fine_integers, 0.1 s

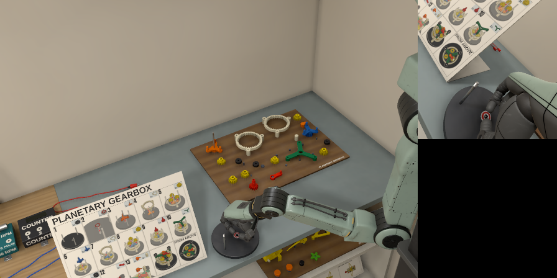R 330 398 30, 2 2 -100, 85 52 2, 6, tips 22 37 128, 24 71 130, 8 53 77, -13 51 68. Base. Camera -620 694 1271, 75 -18 -64, -30 -95 -8
32982,39806,3033,15384,27327,401,578,2223,3732,12840,2422,7112,13026,838,5327,7651,-1349,5066,6773,0,0,0

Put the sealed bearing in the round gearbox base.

33849,39986,3007,17187,26171,341,0,2262,4304,12585,2540,6461,12706,839,5329,7640,-1347,5069,6764,-2,-1,4
